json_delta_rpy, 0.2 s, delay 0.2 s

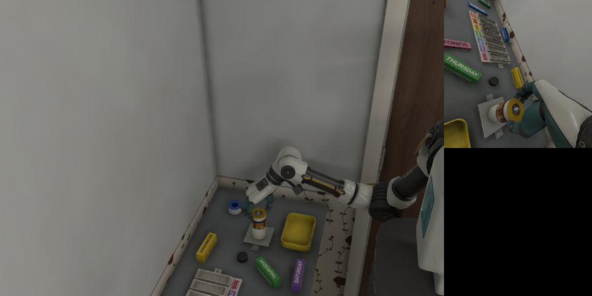R 508 -293 918, 9 -11 -99, 79 62 0, 44, tips 15 16 124, 24 76 125, 6 76 125, -10 42 60, -21 41 54. Base. Camera 232 737 1932, 29 -77 -57, -95 -31 -7

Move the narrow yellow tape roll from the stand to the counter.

{"arm": {"position": {"x": 25.7, "y": -5.3, "z": -1.0}, "rotation": {"roll": -0.1, "pitch": -0.2, "yaw": -2.4}, "grip": 0.31, "thumb": {"thumb_x": 0.5, "thumb_y": 1.9, "thumb_z": -0.5}, "index": {"index_x": -0.2, "index_y": -1.2, "index_z": -0.4}, "middle": {"middle_x": 0.0, "middle_y": -1.1, "middle_z": -0.4}, "ring": {"ring_x": -0.4, "ring_y": 0.0, "ring_z": -1.0}, "little": {"little_x": -0.5, "little_y": 0.0, "little_z": -1.3}}}
